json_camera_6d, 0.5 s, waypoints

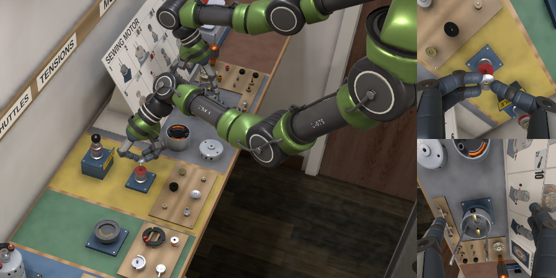R -46 -165 2038, -7 71 70, -92 -32 24, 126, tips 0 -75 146, 12 74 147, -12 74 147. L -180 55 1856, -12 73 68, -89 22 -39, 11, tips 0 14 129, 12 -14 131, -12 -14 131. Camera 1441, 7 -71 -70
{"right": {"position": [-0.046, -0.165, 2.038], "rotation": [-0.391, 0.626, -0.675, -0.918, -0.318, 0.237], "gripper": 0.126, "thumb": [0.000, -0.075, 0.146], "index": [0.012, 0.074, 0.147], "middle": [-0.012, 0.074, 0.147]}, "left": {"position": [-0.180, 0.055, 1.856], "rotation": [0.436, 0.650, -0.622, -0.892, 0.221, -0.394], "gripper": 0.011, "thumb": [0.000, 0.014, 0.129], "index": [0.012, -0.014, 0.131], "middle": [-0.012, -0.014, 0.131]}}

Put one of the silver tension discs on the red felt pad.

{"right": {"position": [-0.046, -0.165, 2.038], "rotation": [-0.391, 0.626, -0.674, -0.918, -0.318, 0.237], "gripper": 0.126, "thumb": [0.000, -0.075, 0.146], "index": [0.012, 0.074, 0.147], "middle": [-0.012, 0.074, 0.147]}, "left": {"position": [-0.182, 0.060, 1.862], "rotation": [0.436, 0.650, -0.622, -0.892, 0.221, -0.393], "gripper": 0.000, "thumb": [0.000, 0.010, 0.127], "index": [0.012, -0.010, 0.129], "middle": [-0.012, -0.010, 0.129]}}
